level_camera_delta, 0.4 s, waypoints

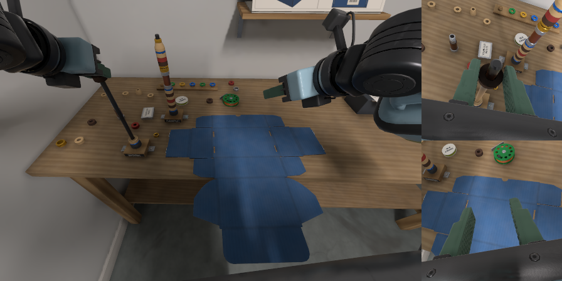R 161 214 345, -29 65 70, 92 -1 39, 44. L -257 174 357, -4 62 78, 100 0 5, 29. Base. Head -6 49. Camera 1255, 0 75 66, 100 0 0

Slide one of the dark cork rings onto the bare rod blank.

R500500500 L501647501497500500497 E500500
